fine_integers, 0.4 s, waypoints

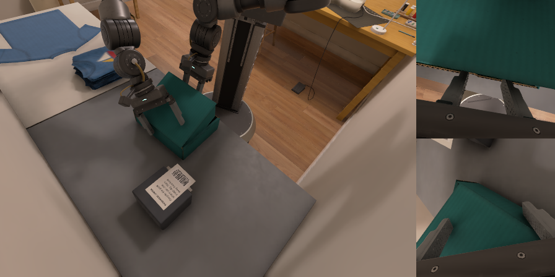R 676 -60 79, 22 61 -76, 31 -79 -53, 109. L 510 -46 90, 26 -9 -96, -33 -94 0, 50. Base. Camera 1035 168 625, -56 -13 -82, -36 93 10
67639,-5975,7922,-24679,-3056,-4155,10878,51001,-4595,8982,30193,-5110,4196,4990,0,0,0

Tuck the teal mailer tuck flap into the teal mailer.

67556,-5858,8041,-24666,-3192,-4258,10865,51062,-4665,9080,30461,-5261,2759,4990,12,0,3
